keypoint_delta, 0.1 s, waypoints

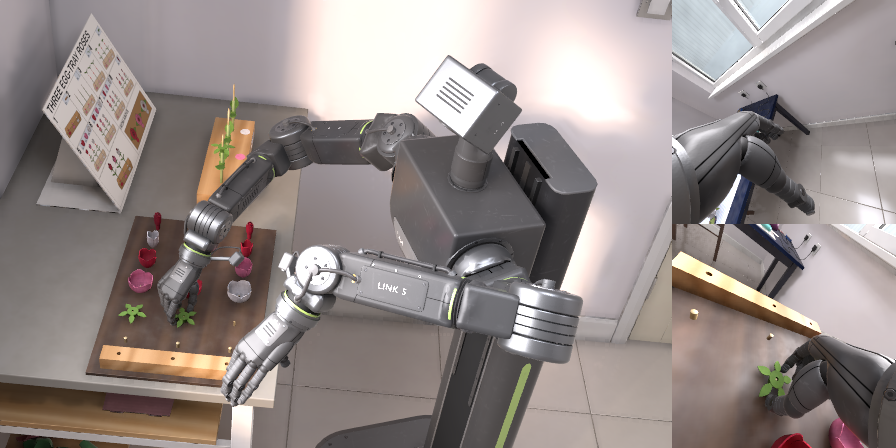R -175 1379 1299, 0 100 0, -59 0 -81, 21, tips 13 16 104, 13 63 105, 5 36 62, -8 34 55, -18 33 49. L -11 1049 877, 0 100 0, 80 0 60, 81, tips 13 10 103, 18 -89 104, 3 -90 105, -11 -90 102, -24 -88 86. Base. Camera 1402, 6 65 76, 100 -10 0

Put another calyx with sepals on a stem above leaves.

R500499501498500493503500501t500500500i500500500m500500500r500500500l500500500 L500500501500499500500500500 B500500500
